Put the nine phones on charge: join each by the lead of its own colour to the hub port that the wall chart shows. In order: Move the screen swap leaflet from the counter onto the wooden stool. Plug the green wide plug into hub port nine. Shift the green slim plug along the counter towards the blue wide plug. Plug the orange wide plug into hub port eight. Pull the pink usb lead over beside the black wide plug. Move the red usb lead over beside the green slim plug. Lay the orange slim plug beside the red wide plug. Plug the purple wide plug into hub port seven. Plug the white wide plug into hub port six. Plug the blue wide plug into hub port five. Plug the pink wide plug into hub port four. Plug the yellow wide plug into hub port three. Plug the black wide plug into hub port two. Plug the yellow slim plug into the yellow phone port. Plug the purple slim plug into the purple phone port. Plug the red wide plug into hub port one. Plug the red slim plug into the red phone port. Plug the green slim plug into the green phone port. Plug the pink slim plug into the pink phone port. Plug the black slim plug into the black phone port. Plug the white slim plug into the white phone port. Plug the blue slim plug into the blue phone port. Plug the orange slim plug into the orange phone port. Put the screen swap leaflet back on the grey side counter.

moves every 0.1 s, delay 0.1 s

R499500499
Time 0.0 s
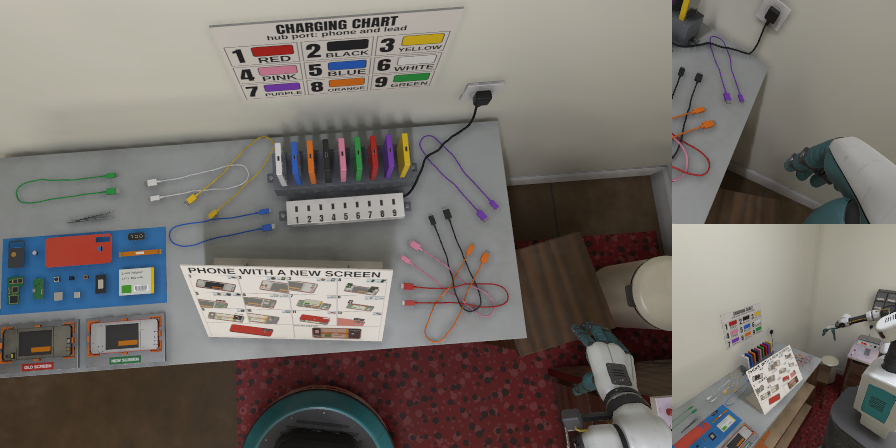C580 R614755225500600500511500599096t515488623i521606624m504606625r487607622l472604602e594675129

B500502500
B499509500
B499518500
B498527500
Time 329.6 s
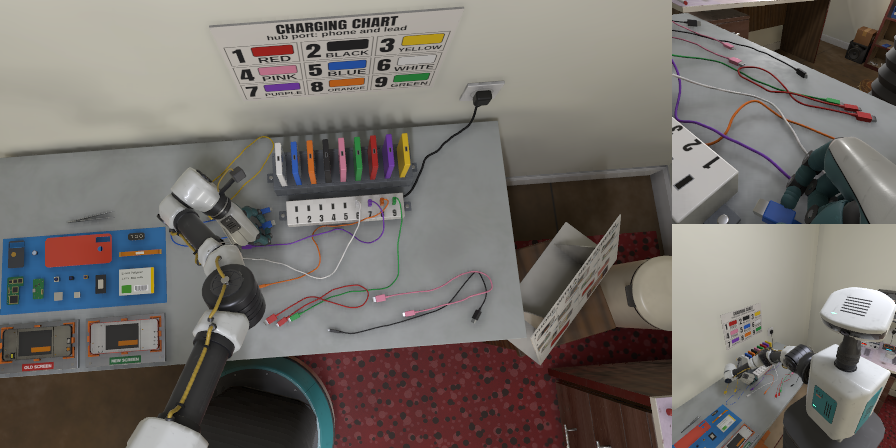C580 R455811302543589515539497408005t518533606i518560609m506545563r490542557l478542551e454734257

R466459509498517507500t500504498i501494497
R461455510498520508500
R459453510498521510500t500505498
R458453510498521511500
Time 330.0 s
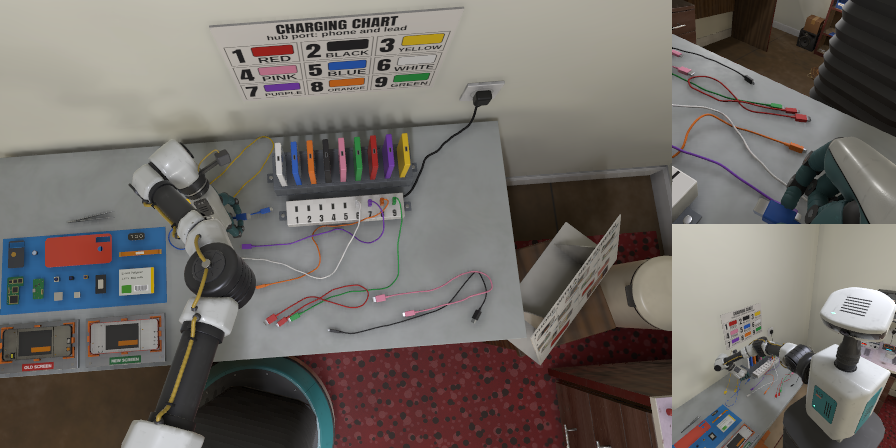C580 R440793304536593504516498401005t518533606i518560609m506545563r490543556l478542551e451718265

R456455510499520511500
R455457510500520511500
R455457510500519511500
R456457510500519512500
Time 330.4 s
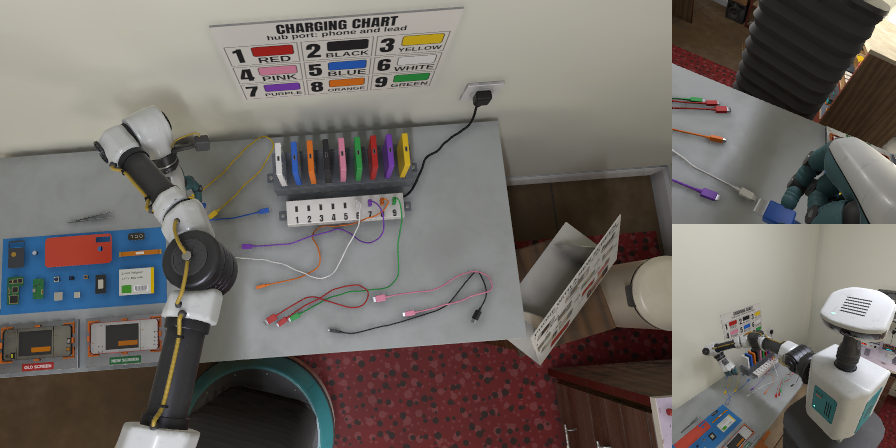C580 R421774308521598496487499401005t517533606i518560609m506545563r490543556l478542551e446706269

R457456509500519512500
R459454508499518512500
R461452507498518512500
R464451506496517512500
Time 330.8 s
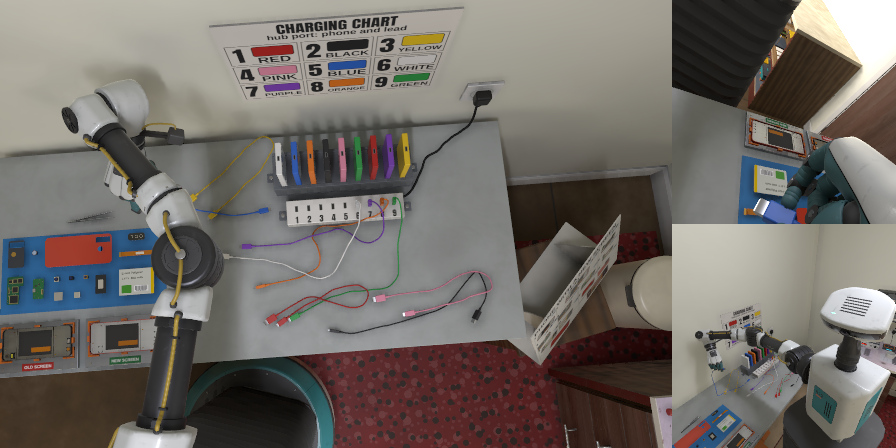C580 R402754310503600492462494408005t517533606i518560609m506545563r490543556l478542551e443699270

R467448505495516511500
R470447503494515511500
R473445502493515511500
R476444501493514511500
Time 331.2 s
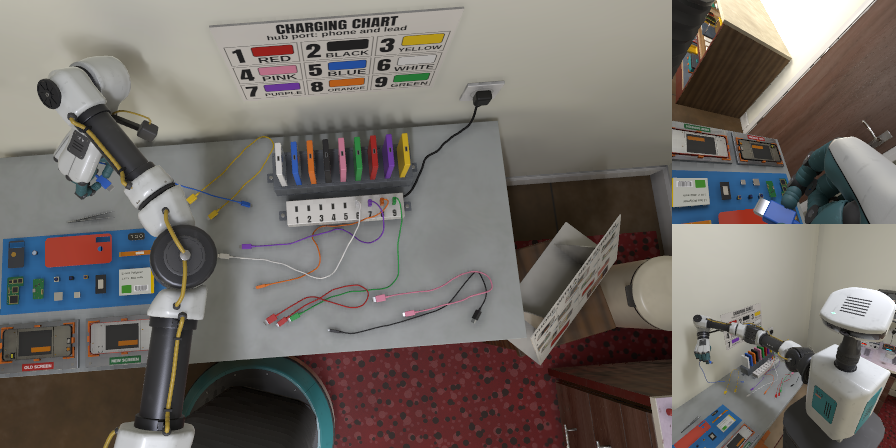C580 R387731311485598487444480420005t517533606i518560609m506545563r490543556l478542551e442696271

R478442500492513511500
R480442498491512510500
R482441497490511510500
R485441495490510510500
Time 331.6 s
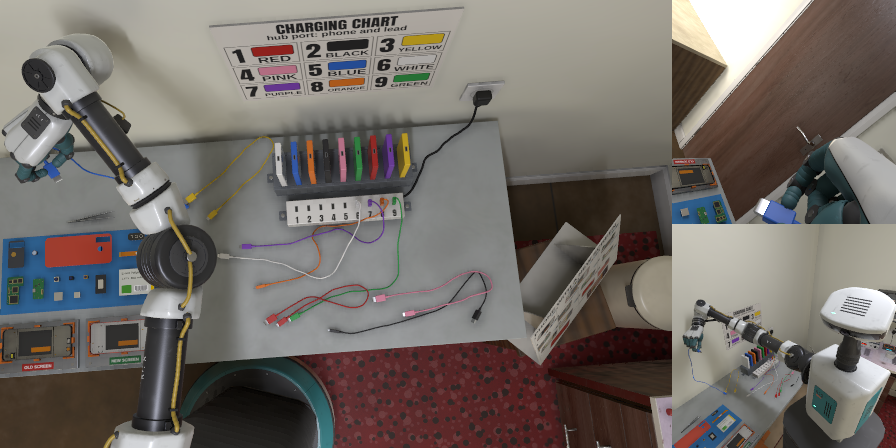C580 R377706310467592480434462435005t517533606i518560609m506545563r490543556l478542551e440694271

R485441493490509510500
R483442490489507509500
R477446487488506508500
R470451483488505507500
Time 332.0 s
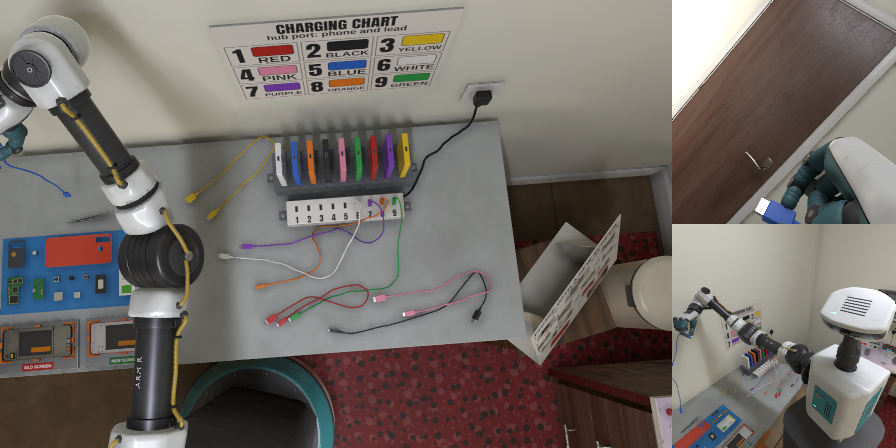C580 R369680305453583471433445450005t517533606i518560609m506545563r490543556l478542551e435693272

R463459478488503506500
R456470474488501504500
R450483472488499502500
R447494471487498502500
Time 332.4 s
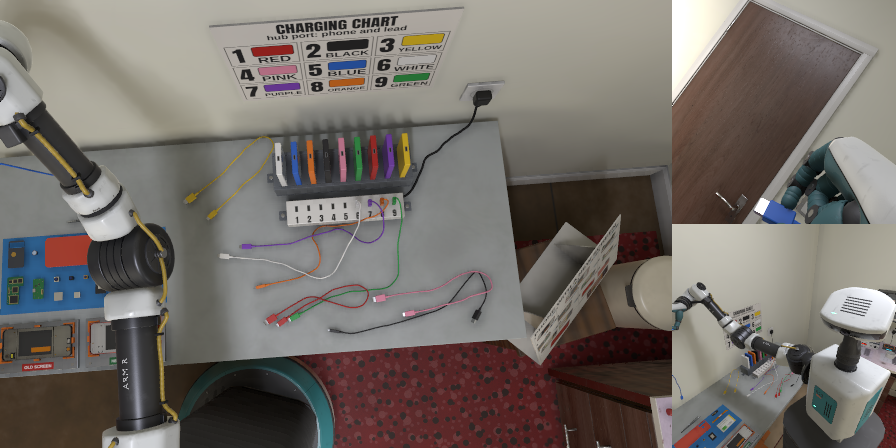C580 R352664295446574460436433463005t517533606i518560609m506545563r490543556l478542551e423693271

R446502469487497501500
R447507468488497501500
R451509469489497501500t501504498i501495497
R456511471489497501500i501494497
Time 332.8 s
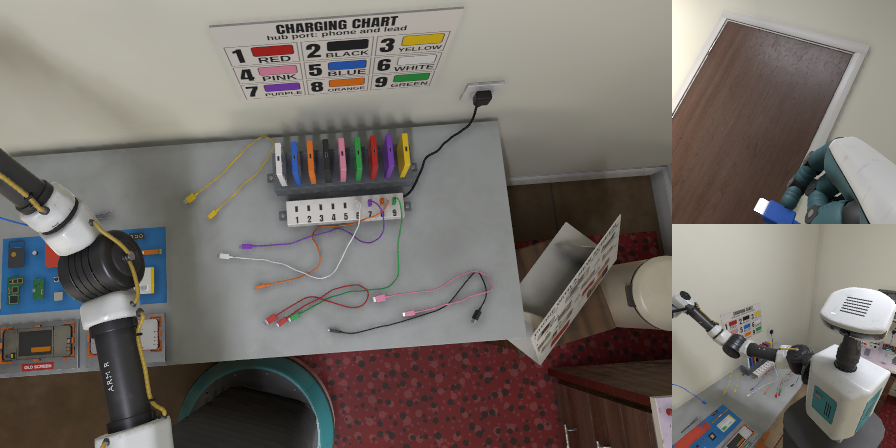C580 R326665279448564443438426473005t517533606i518560609m506545563r490543556l478542551e407701268

R466510476491498501500
R476509482493499501500t500503499i501495498
R487505490496500500500t500502499i501496498m500499502r500499502l501499501
R496503497498500500500m500499503r500499503l501499502
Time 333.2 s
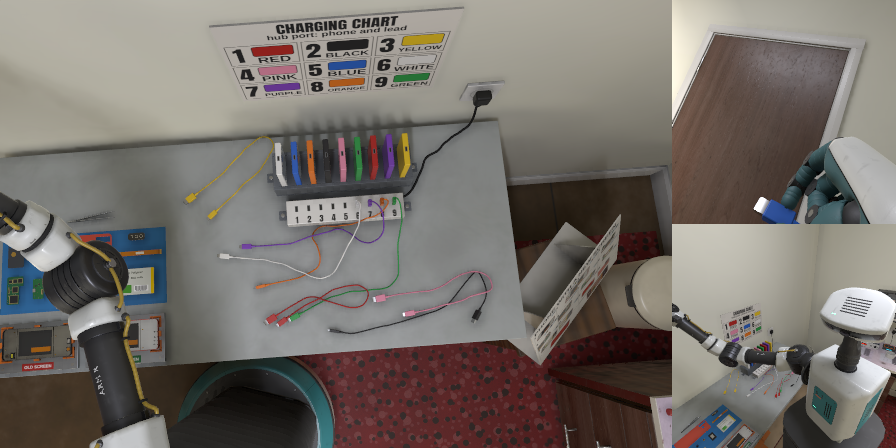C580 R314667271449557436439423480005t518533606i518560609m506545563r490543556l478542551e401705265

Rm500499504
Rl500499502
hold
R502501501
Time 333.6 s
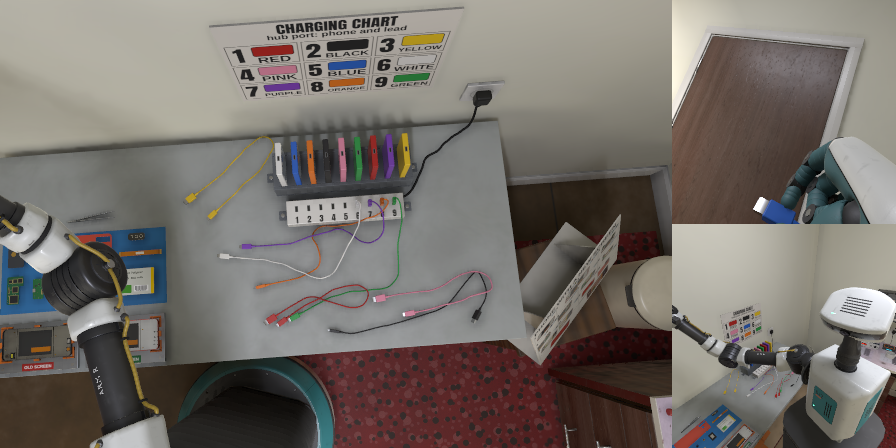C580 R313667270449557435439423480004t518533606i518560609m506544567r490542559l479540554e400706265

Rm500500501r500499501
hold
hold
hold
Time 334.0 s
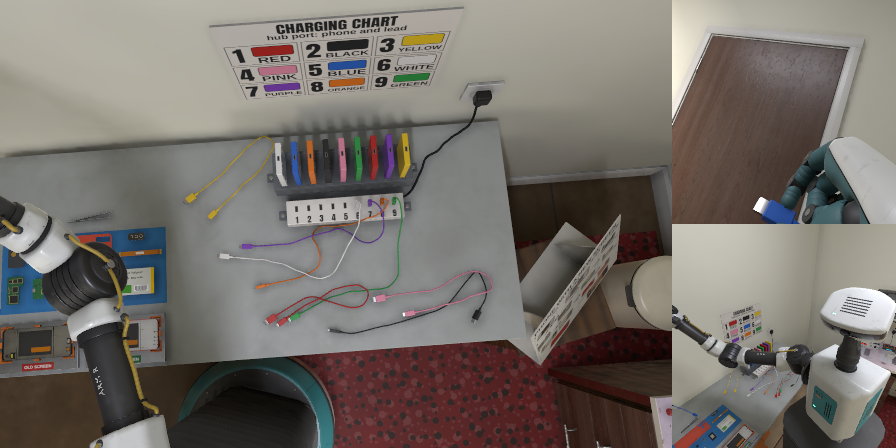C580 R313667270449557435439423480004t518533606i518560609m506544568r490541560l478540554e400706265

hold
hold
hold
hold
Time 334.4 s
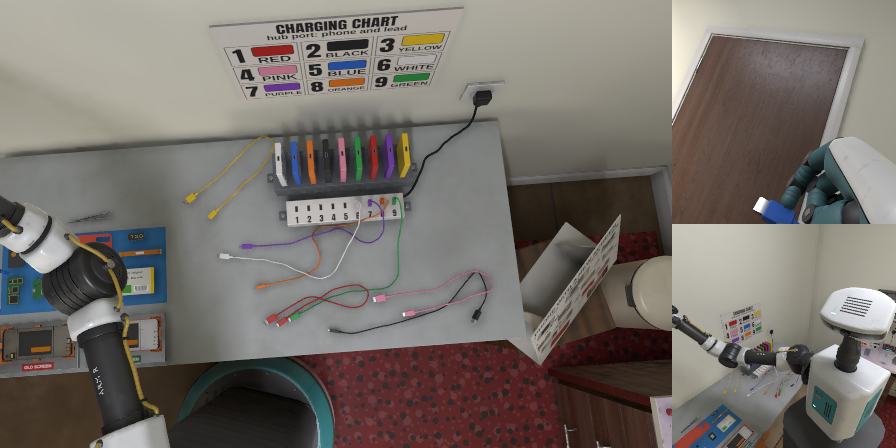C580 R313667270449557435439423480004t518533606i518560609m506544568r490541560l478540554e400706265

hold
hold
hold
hold
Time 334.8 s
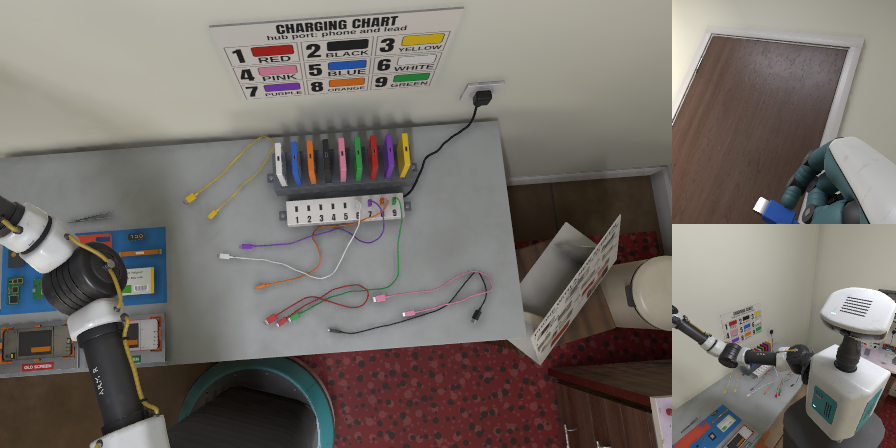C580 R313667270449557435439423480004t518533606i518560609m506544568r490541560l478540554e400706265

hold
hold
hold
hold
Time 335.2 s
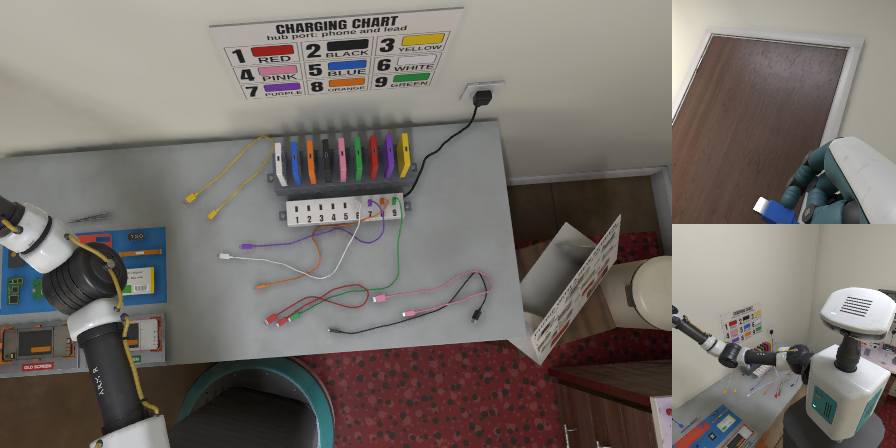C580 R313667270449557435439423480004t518533606i518560609m506544568r490541560l478540554e400706265

hold
hold
hold
hold
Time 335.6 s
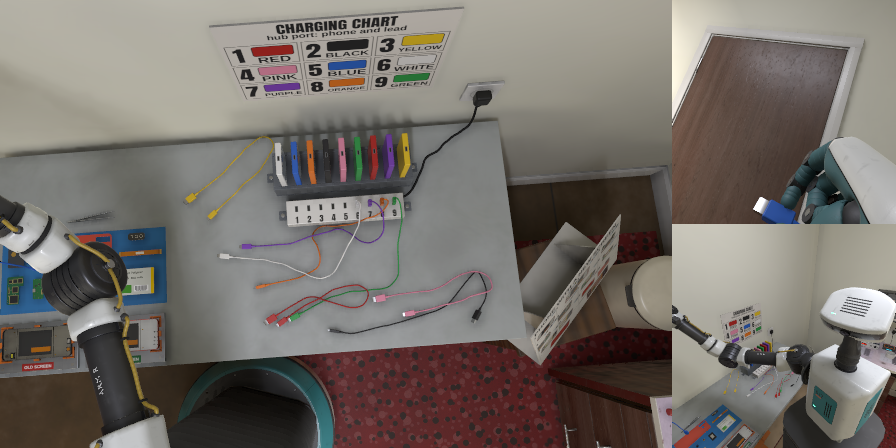C580 R313667270449557435439423480004t518533606i518560609m506544568r490541560l478540554e400706265

hold
hold
hold
hold
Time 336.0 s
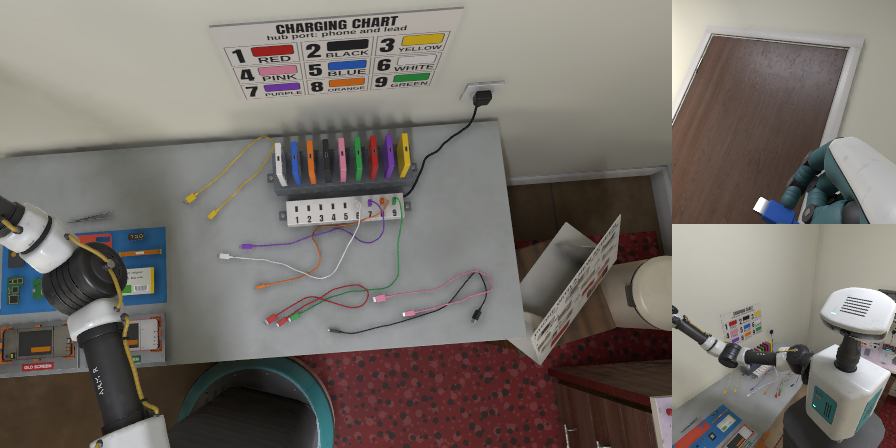C580 R313667270449557435439423480004t518533606i518560609m506544568r490541560l478540554e400706265

hold
hold
B500500499
B499499492
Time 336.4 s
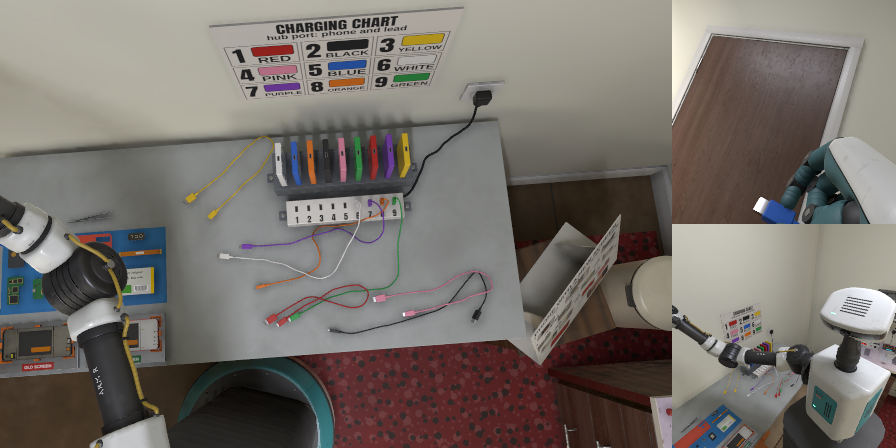C580 R313667270449557435439423480004t518533606i518560609m506544568r490541560l478540554e400706265

B498499478
B496498463
B495498451
B494497440
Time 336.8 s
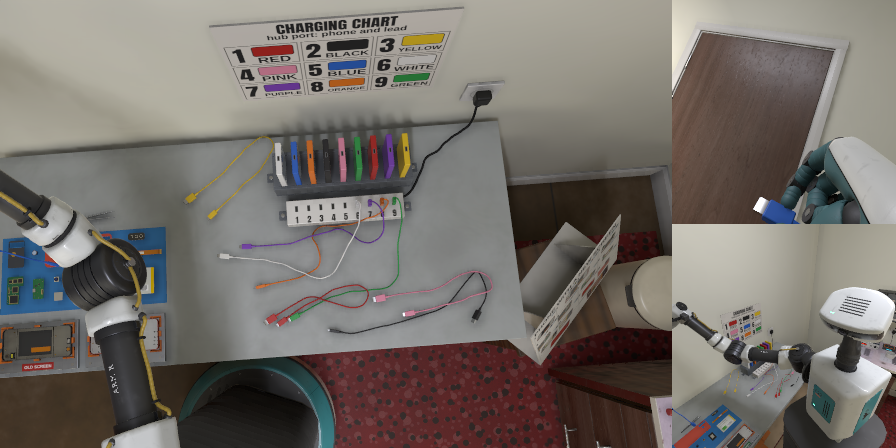C580 R325667279444557440438423485004t518533606i518560609m506544568r490541560l478540554e409706266

B493496433
B493496430
B493497428
B493497430
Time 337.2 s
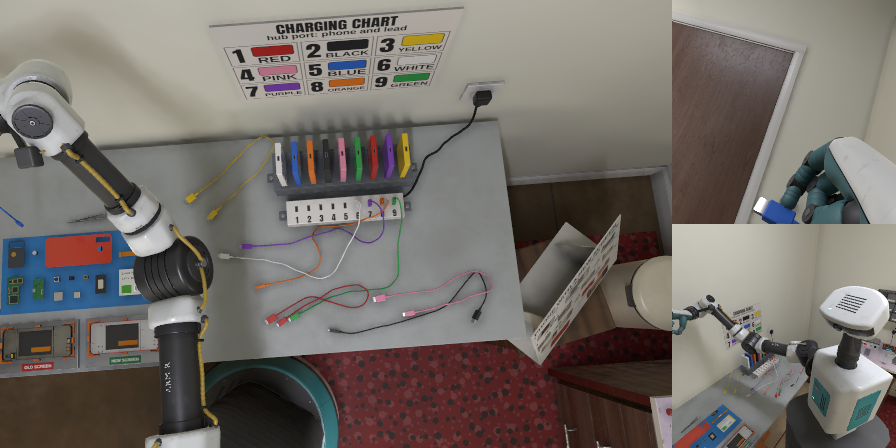C580 R358667297433557452436423498004t518533606i518560609m506544568r490541560l478540554e436706267

B493497438
B494497447
B496498458
B498498471
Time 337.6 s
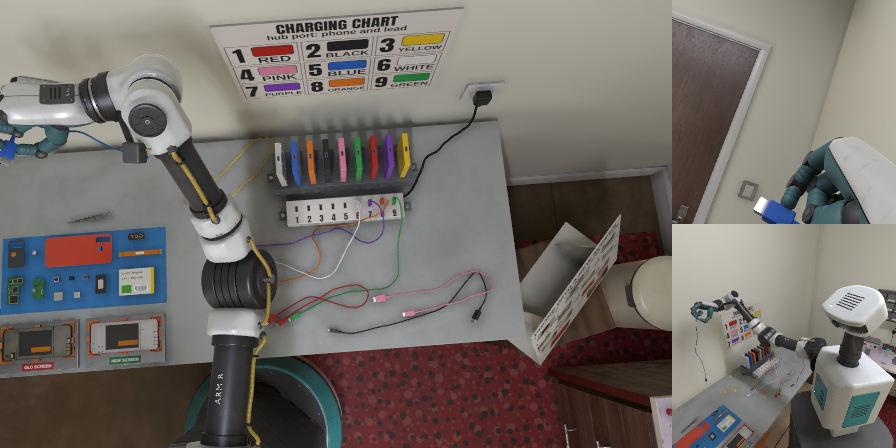C580 R390667306425557465437423510004t518533606i518560609m506544568r490541560l478540554e462706263

B499499486
hold
hold
hold
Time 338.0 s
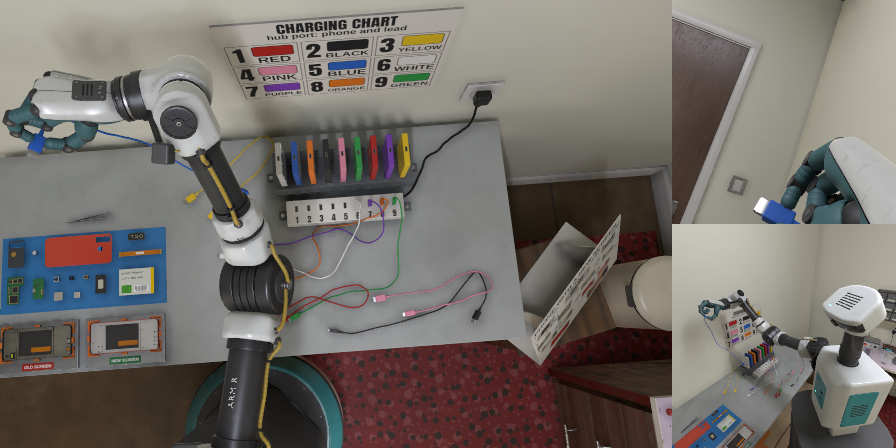C580 R396667308424557468438423512004t518533606i518560609m506544568r490541560l478540554e469706261

hold
hold
hold
hold
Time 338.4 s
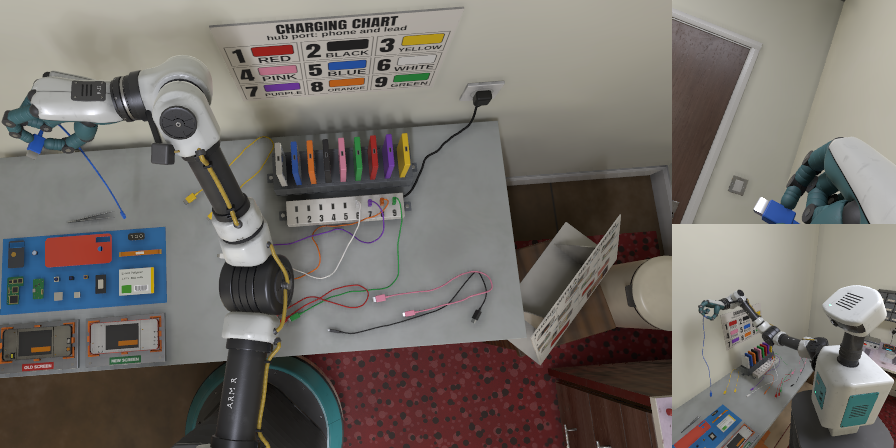C580 R396667308424557468438423512004t518533606i518560609m506544568r490541560l478540554e469706261

hold
hold
hold
hold
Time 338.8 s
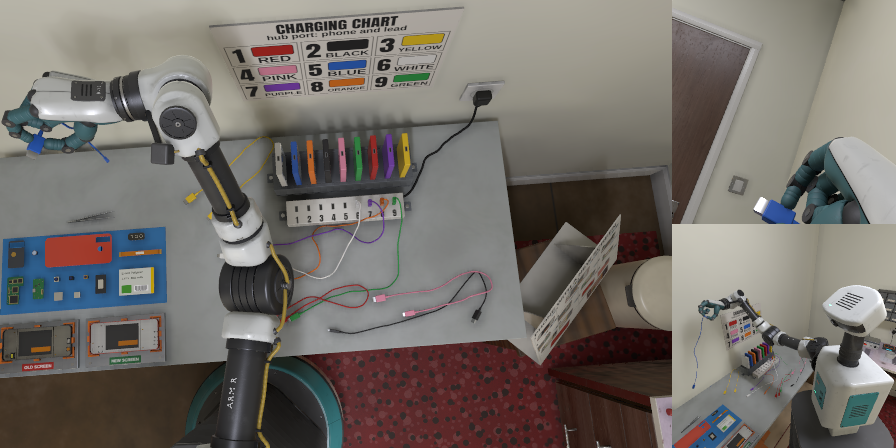C580 R396667308424557468438423512004t518533606i518560609m506544568r490541560l478540554e469706261

hold
hold
hold
hold
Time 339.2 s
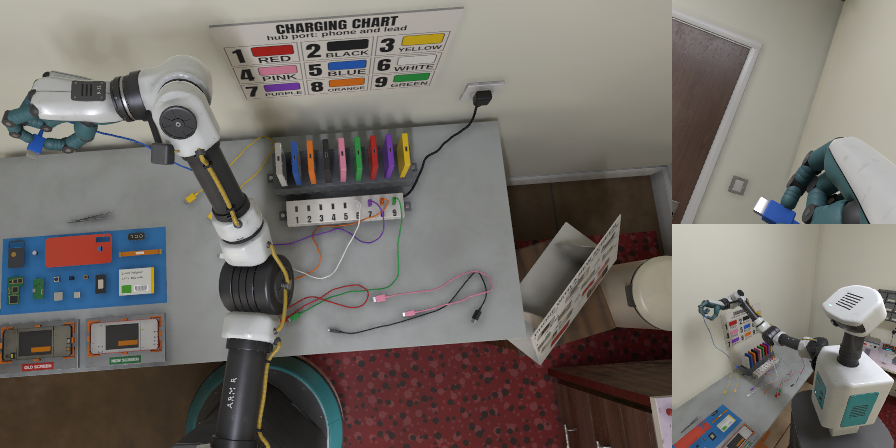C580 R396667308424557468438423512004t518533606i518560609m506544568r490541560l478540554e469706261

hold
hold
hold
hold
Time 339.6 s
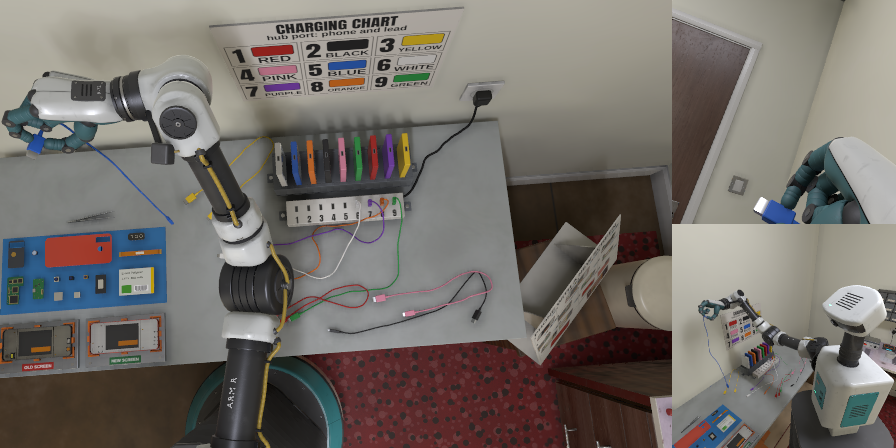C580 R396667308424557468438423512004t518533606i518560609m506544568r490541560l478540554e469706261

hold
hold
hold
hold
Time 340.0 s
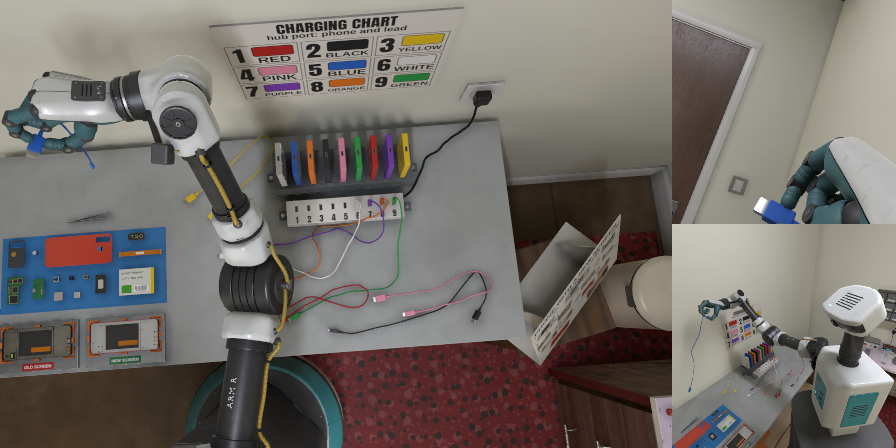C580 R396667308424557468438423512004t518533606i518560609m506544568r490541560l478540554e469706261

hold
hold
hold
hold
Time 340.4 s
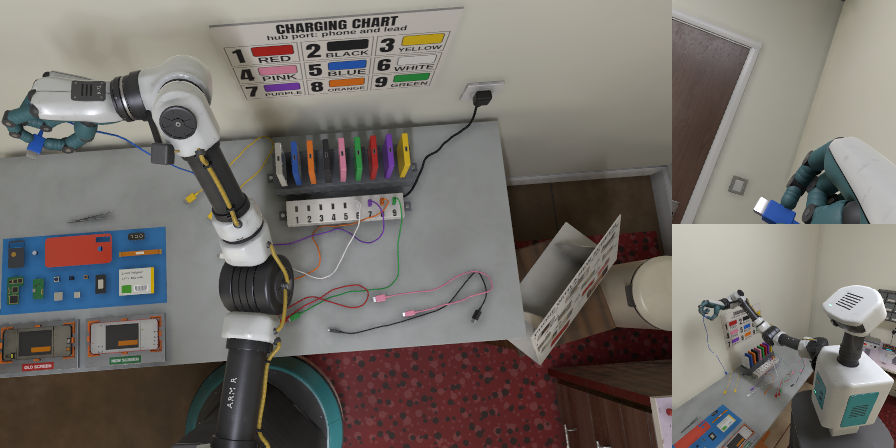C580 R396667308424557468438423512004t518533606i518560609m506544568r490541560l478540554e469706261

hold
hold
hold
hold
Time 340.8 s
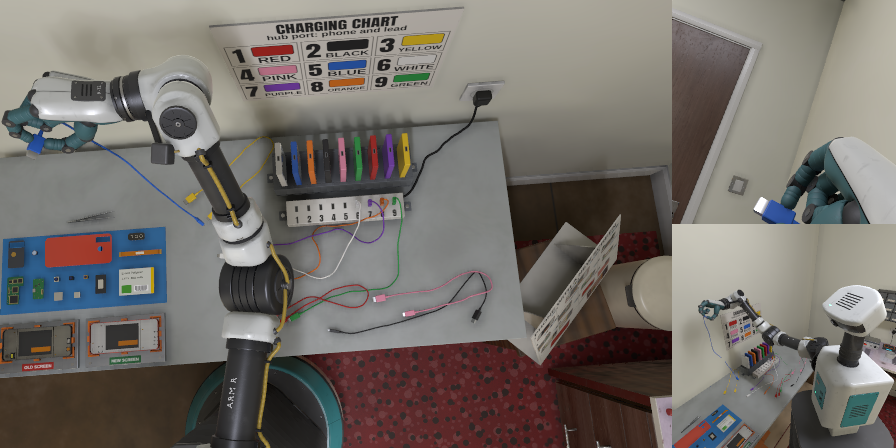C580 R396667308424557468438423512004t518533606i518560609m506544568r490541560l478540554e469706261

hold
hold
hold
hold
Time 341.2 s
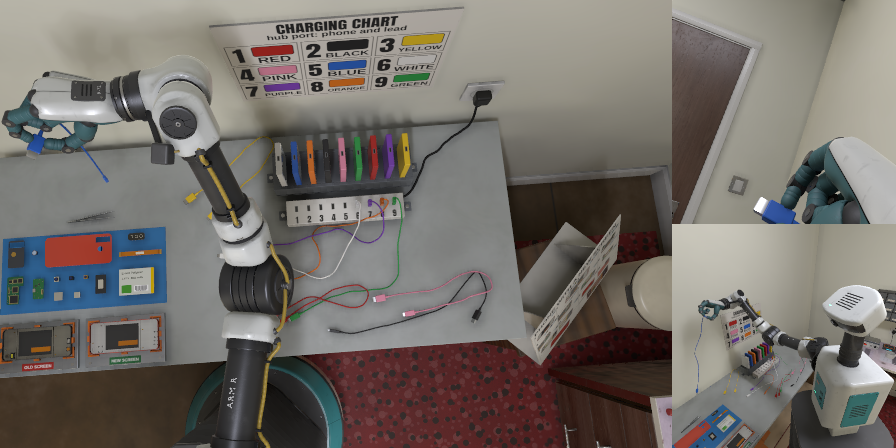C580 R396667308424557468438423512004t518533606i518560609m506544568r490541560l478540554e469706261

hold
hold
hold
hold
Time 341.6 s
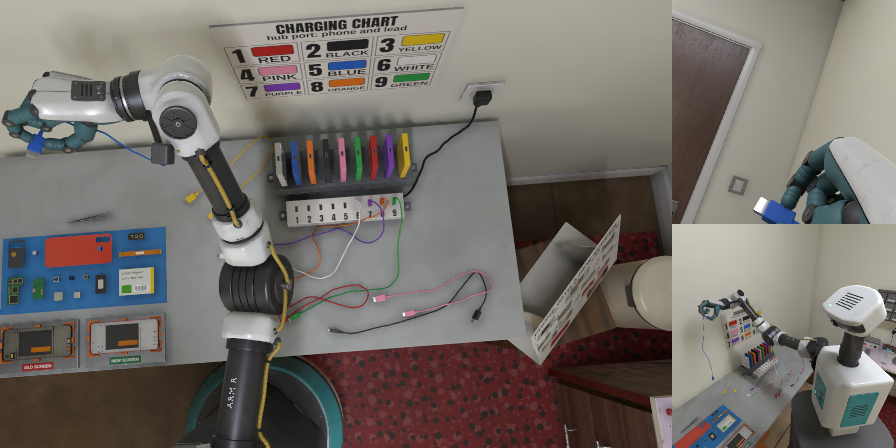C580 R396667308424557468438423512004t518533606i518560609m506544568r490541560l478540554e469706261

hold
hold
hold
hold
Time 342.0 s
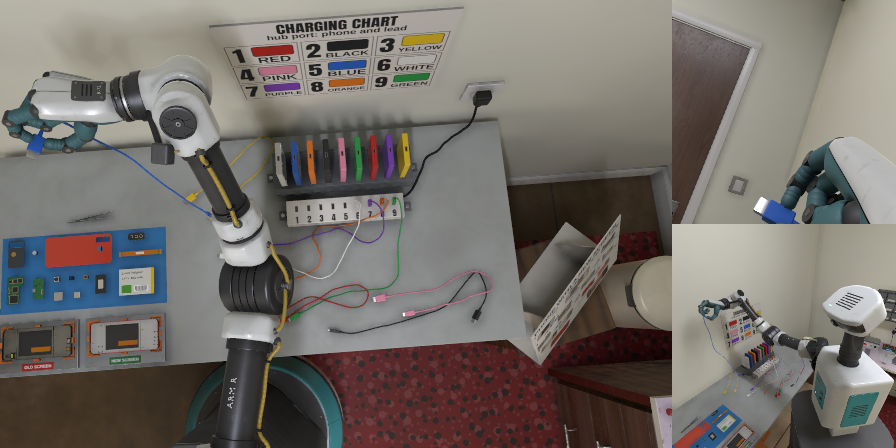C580 R396667308424557468438423512004t518533606i518560609m506544568r490541560l478540554e469706261

hold
hold
hold
hold
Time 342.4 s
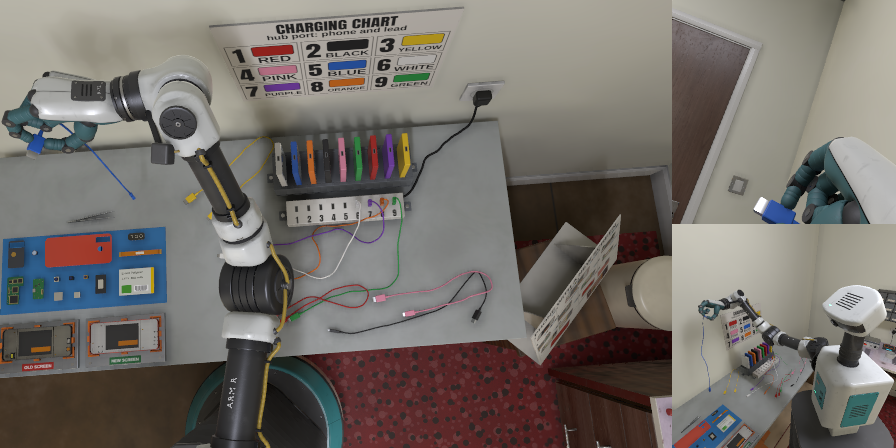C580 R396667308424557468438423512004t518533606i518560609m506544568r490541560l478540554e469706261

hold
hold
hold
hold
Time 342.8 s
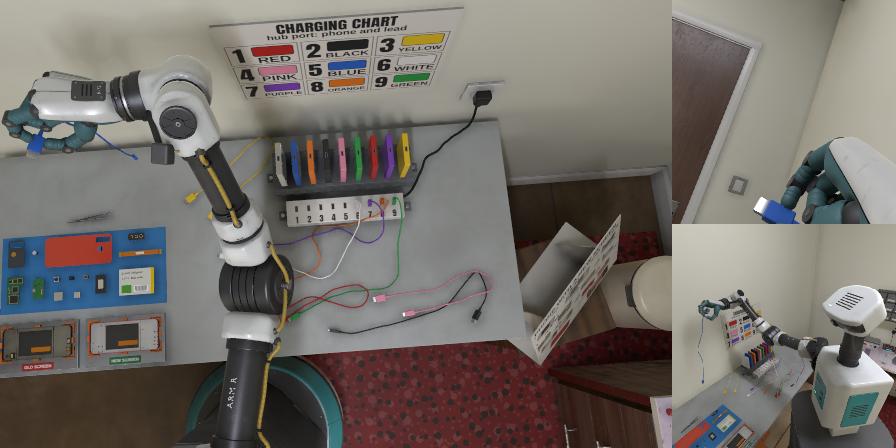C580 R396667308424557468438423512004t518533606i518560609m506544568r490541560l478540554e469706261

hold
hold
hold
hold
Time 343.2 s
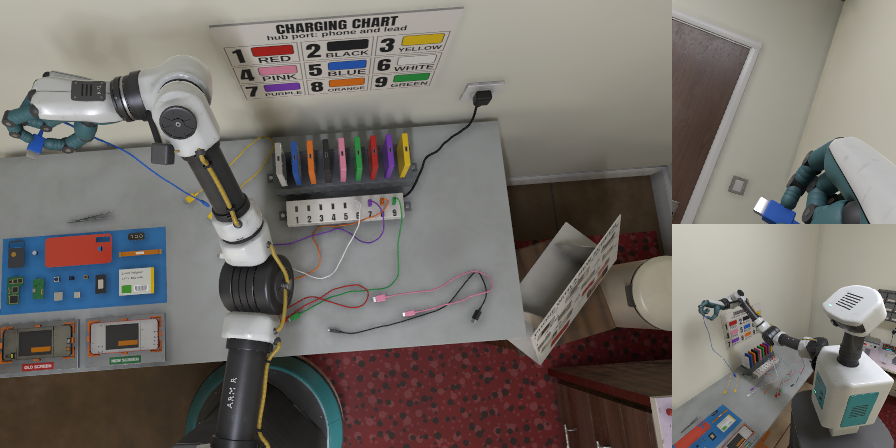C580 R396667308424557468438423512004t518533606i518560609m506544568r490541560l478540554e469706261

hold
hold
hold
hold
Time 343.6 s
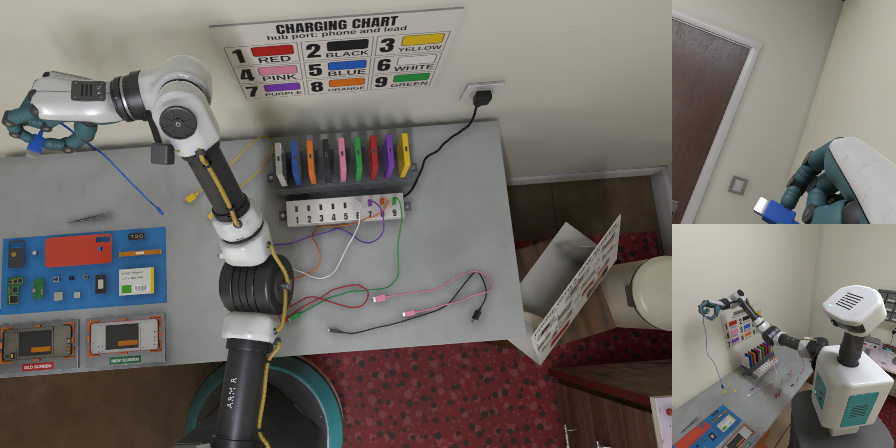C580 R396667308424557468438423512004t518533606i518560609m506544568r490541560l478540554e469706261

hold
hold
hold
hold
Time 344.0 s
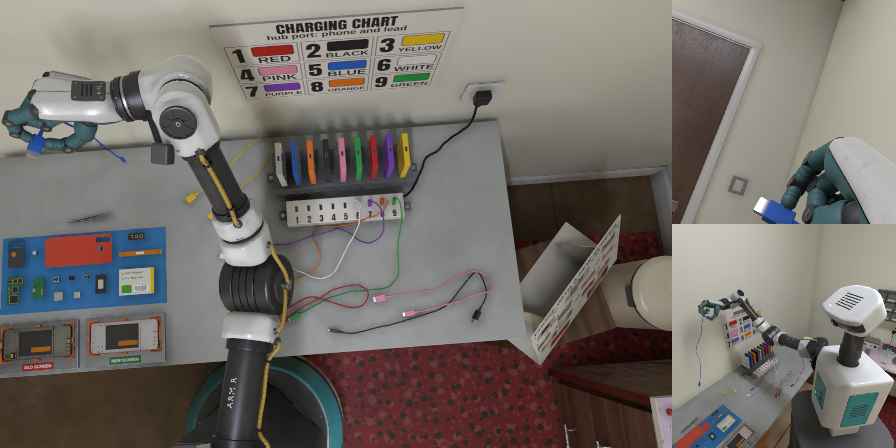C580 R396667308424557468438423512004t518533606i518560609m506544568r490541560l478540554e469706261

hold
hold
hold
hold
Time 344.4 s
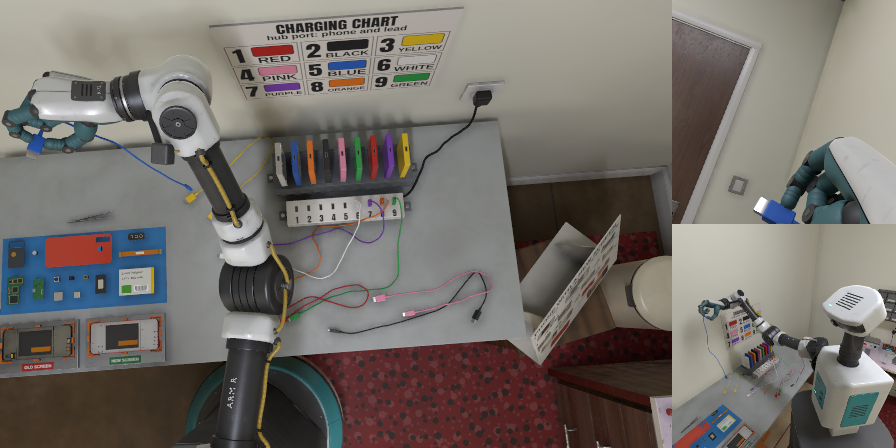C580 R396667308424557468438423512004t518533606i518560609m506544568r490541560l478540554e469706261

hold
hold
hold
hold
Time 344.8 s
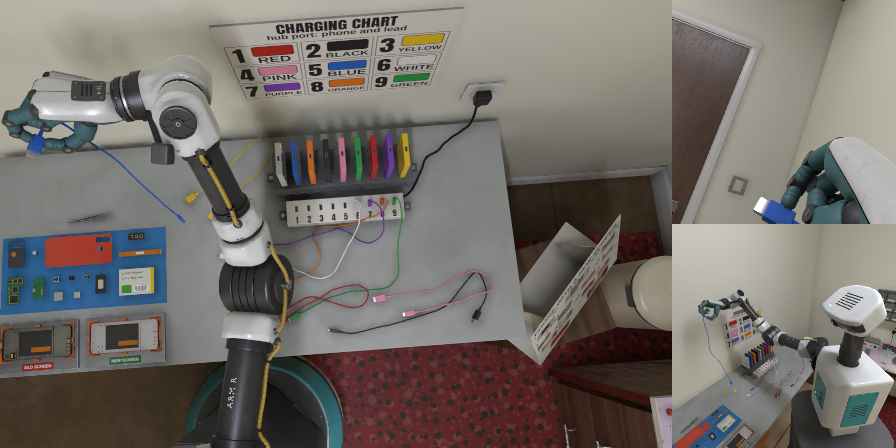C580 R396667308424557468438423512004t518533606i518560609m506544568r490541560l478540554e469706261

hold
hold
hold
hold
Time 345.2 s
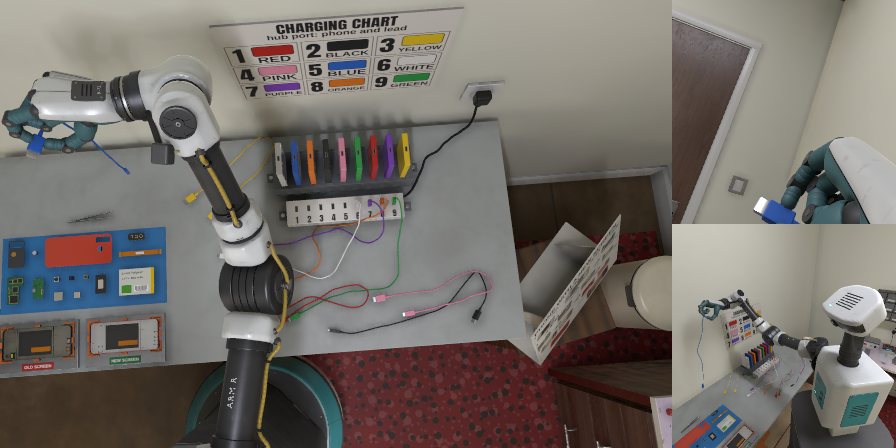C580 R396667308424557468438423512004t518533606i518560609m506544568r490541560l478540554e469706261

hold
hold
hold
hold
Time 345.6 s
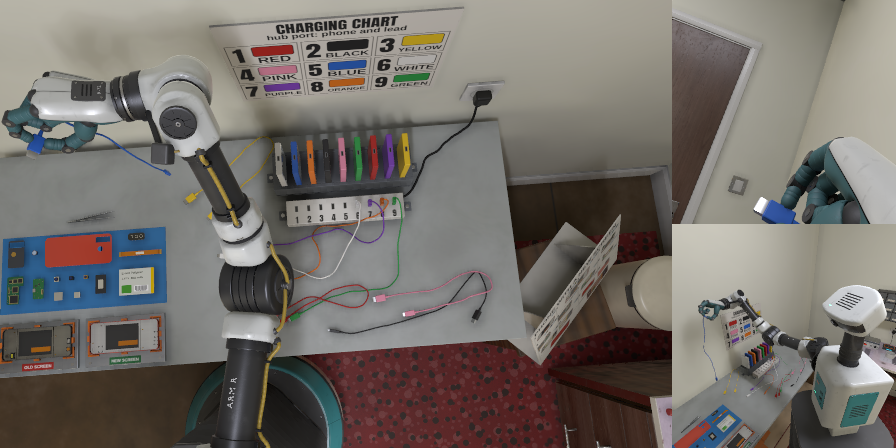C580 R396667308424557468438423512004t518533606i518560609m506544568r490541560l478540554e469706261

hold
hold
hold
hold
